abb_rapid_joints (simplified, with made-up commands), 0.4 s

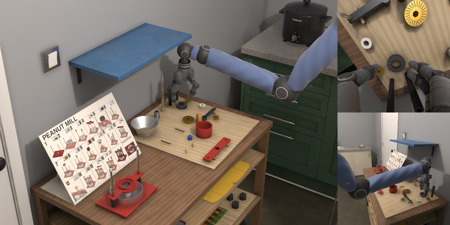R joints 20 20 49 76 -31 -101 -30, 621 -841 862, 1 -8 -100, 99 15 0, 74, tips 0 -49 177, 15 48 178, -15 48 178. Torso joints 919. Base. Camera 1410 1324 2129, -27 -82 -51, -95 32 -1
MoveAbsJ [20.2,19.6,49.2,76.0,-31.0,-101.1,-30.2], v10, fine, tool0;
g_MoveTo 74.1;
Set_thumb [0.0,-48.8,176.7];
Set_index [15.2,47.8,178.0];
Set_middle [-15.2,47.8,178.5];
Set_torso [919.4];
Set_base [0.0,0.0,0.0];

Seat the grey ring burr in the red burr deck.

MoveAbsJ [20.2,19.7,49.1,75.8,-31.0,-100.9,-30.0], v10, fine, tool0;
g_MoveTo 74.7;
Set_thumb [0.0,-49.4,176.7];
Set_index [15.2,48.4,178.0];
Set_middle [-15.2,47.8,178.6];
Set_base [0.1,0.0,0.0];
